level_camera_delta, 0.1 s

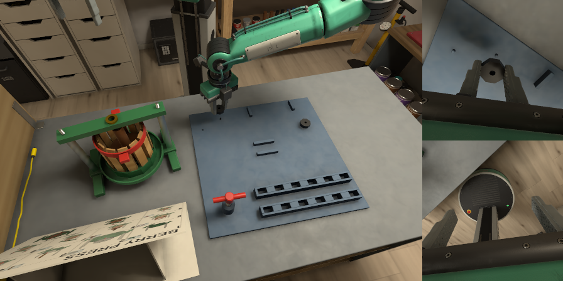R -376 354 667, 0 100 0, -95 0 30, 110. L 17 608 549, 0 100 1, 84 -1 55, 32. Base. Camera 684, -1 83 56, 100 2 0

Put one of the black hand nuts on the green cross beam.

R500500500500500500500 L477447483500492500491 B500500500
